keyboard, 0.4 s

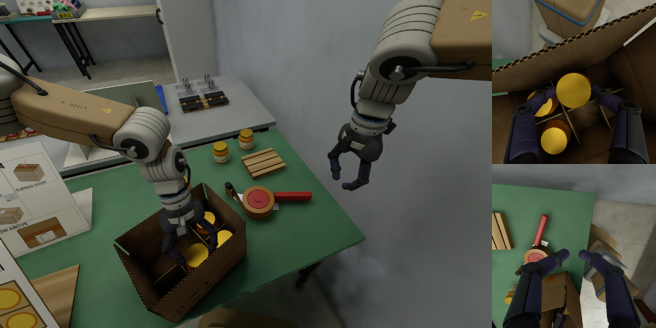R 227 372 303, 3 100 -4, 39 -5 -92, 14, tips 0 -16 146, 0 15 147. L -118 495 176, 17 90 -39, -91 0 -41, 49, tips 0 33 145, 0 -33 146. Base. Camera 627, 0 72 69, 100 0 0

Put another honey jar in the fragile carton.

L> f42 x15 thumb 0 11 5 index 0 -17 8
